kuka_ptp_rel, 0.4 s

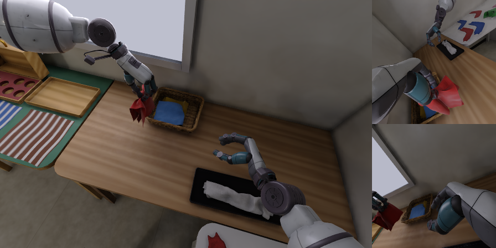R joints 116 77 -106 117 113 -9 35, 679 -219 200, 3 86 -52, 100 -3 0, 37, tips 21 29 153, 30 86 155, 6 87 154. L joints 135 51 -110 101 122 -50 -42, 719 150 233, 0 0 -100, -20 98 1, 0, tips 22 -49 151, 30 -69 153, 5 -70 153. Torso joints 410. Base. Camera 323 -216 777, 54 22 -81, 46 -88 7

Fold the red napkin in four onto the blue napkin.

R: PTP_REL {A1 -0.04, A2 -0.03, A3 -0.07, A4 0.01, A5 -0.05, A6 0.07, A7 0.01}
R: GRIP(36.7)
L: PTP_REL {A1 -0.70, A2 0.72, A3 0.24, A4 -3.74, A5 2.26, A6 -2.17, A7 -4.70}
L: GRIP(0.0)
